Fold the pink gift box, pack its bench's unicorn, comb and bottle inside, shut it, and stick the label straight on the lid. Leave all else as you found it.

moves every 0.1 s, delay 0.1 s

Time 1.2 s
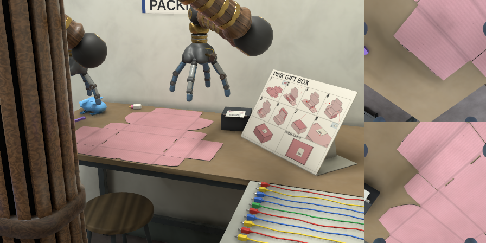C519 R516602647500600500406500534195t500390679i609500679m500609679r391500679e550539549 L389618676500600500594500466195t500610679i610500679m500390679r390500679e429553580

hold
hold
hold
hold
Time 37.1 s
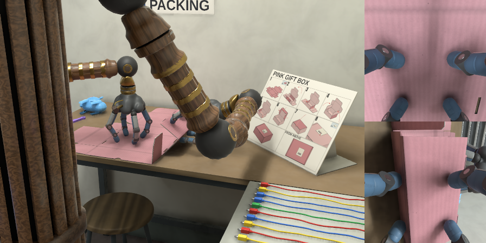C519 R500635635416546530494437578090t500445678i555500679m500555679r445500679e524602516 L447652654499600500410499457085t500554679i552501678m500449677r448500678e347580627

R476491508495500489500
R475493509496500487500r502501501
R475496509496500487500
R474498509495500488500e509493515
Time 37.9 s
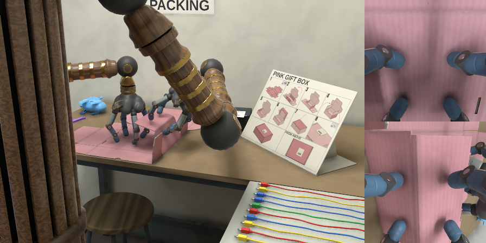C519 R482631642437574523475453584089t500446679i555500679m500555679r444499680e528599523 L447652654499600500410499457085t500554679i552501678m500449677r448500678e347580627

hold
R510500495501499504500r502502499
R521500491503499507500
R527503490503500509500
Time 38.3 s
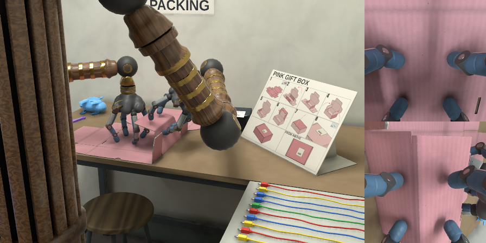C519 R483631641436573523476452584089t500446679i555500679m500555679r446501679e527599522 L447652654499600500410499457085t500554679i552501678m500449677r448500678e347580627

R527506489503500508500r500499500
R526508490502500505500r499499501
R527506490500500501500i500499500e509495494 L499507499t500501500
R536495486498500495500r499499500e521487495 L499492499i503499501m500496501r497500501
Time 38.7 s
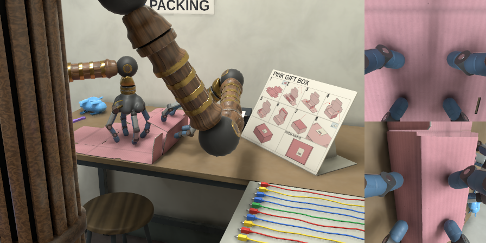C519 R495633637428564526482445582089t500446679i555501679m500555679r446501678e526601517 L447652654499600500410499457085t500554679i552501678m500449677r448500678e347580627

R545480483496500489500 L497475499500501499500t500502500i504500501m500495501r496500501
R539462484494500484500 L493461499500503497500t500503501i504500501m500496501r497500501
R525449488492499481500 L487460496500505496500t500502500
R503444496491499478500e541461522 L476468492500510493500r498500500e467494499
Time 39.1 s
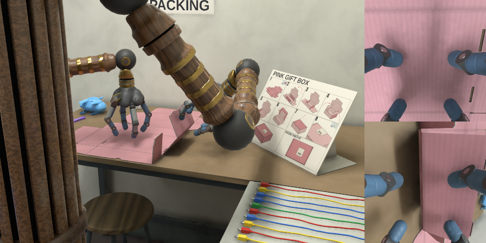C519 R513626631438575523475453584089t500446679i555500679m500555679r446500679e537594514 L446643654501600500409501459091t500555679i555500679m500445679r445500679e344578629

R482446506491499477500e536459537 L468476490500515490500r499500500e452496493
R460463515492500479500e521465550 L462484489499517489500e442489492
R446481520493500482500e506474558 L459490488498519488500e438486487
R440494522494499485500e494480561 L458493487499519488500e439492478
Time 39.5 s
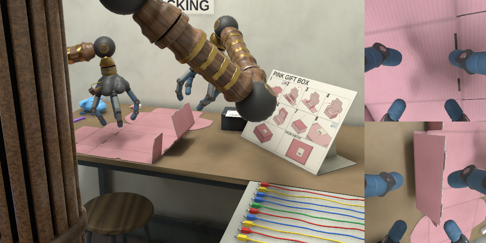C519 R509605632465593513463474589089t500446679i555500679m500555679r445500679e551578528 L434632650514599499404514477094t500557679i557500679m500443679r443500679e324575626

R439499522495499486500e486482563 L459493486499519488500
R440501520496500487500e479482564 L460492486498519488500
R443504519496500488500e475481561 L461492487498519488500
R451519517496500489500e482472553 L461493487499519488500
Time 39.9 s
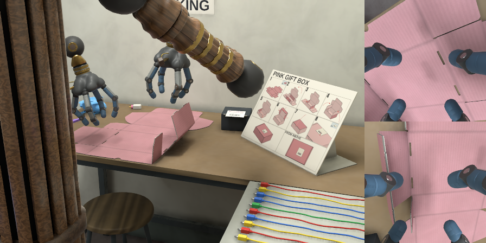C519 R483604641487599504458491590089t500446679i555500679m500555679r445500679e545569555 L417628644531595492405532505094t500557679i557500679m500443679r443500679e298572613

R462536513497500491500e489471540 L461494487499519488500
R480550507e491492517 L461500487499518488500
R495558501e491516496 L464506488499517489500t500498500i498500500m500502500r502500500
R502561498501500501500e491525487 L477520491499512493500t500497500i495500499m500505499r505500499
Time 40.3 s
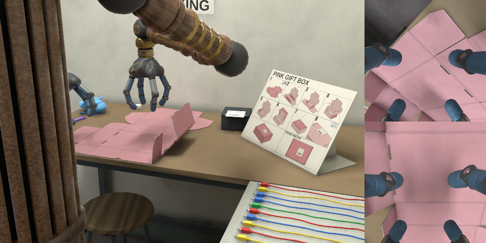C519 R467619647501600499458501591089t500446679i555500679m500555679r445500679e538560573 L401626638545587481418548530094t500557679i557500679m500443679r443500679e281570597

R503560497e491524487 L490531495499506497500t500499500i498500500m500502500r502500500
R502540498 L497524498
L499509500
Li501500500r499500500
